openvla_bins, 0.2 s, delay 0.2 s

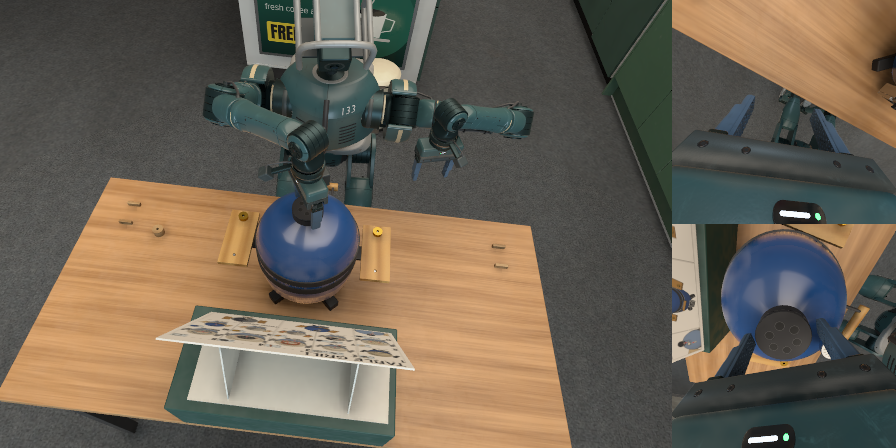R -65 -37 953, -6 56 83, -41 -77 49, 86. L 260 -139 1167, -5 56 82, -98 12 -14, 78. Base. Camera 1879, 5 -55 -83

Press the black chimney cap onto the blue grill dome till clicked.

118 113 123 128 123 122 200 128 128 128 128 128 128 181 128 128 128
